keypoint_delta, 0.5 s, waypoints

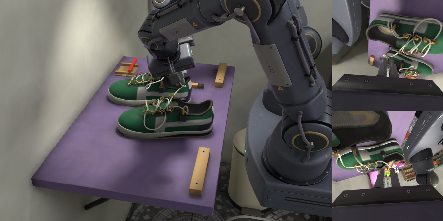R 40 493 985, 18 69 -71, 96 -27 -2, 13. L 35 490 926, 25 83 50, -96 29 -1, 5. Base. Camera 645, 0 54 84, 100 0 0

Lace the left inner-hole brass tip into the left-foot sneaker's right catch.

R558445522470531539472543539 L500494536519522435502521456 B500500500
